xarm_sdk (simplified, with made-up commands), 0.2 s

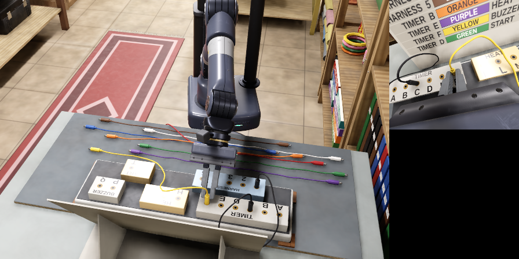R 747 -60 212, 68 -16 -72, -22 -97 1, 10. Base. Camera 1468 -109 1022, -77 2 -64, 2 100 1
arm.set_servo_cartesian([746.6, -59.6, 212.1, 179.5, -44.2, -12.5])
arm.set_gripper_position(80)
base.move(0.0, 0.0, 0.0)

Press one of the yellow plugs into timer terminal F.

arm.set_servo_cartesian([746.5, -59.9, 214.2, 179.5, -44.8, -12.5])
arm.set_gripper_position(196)
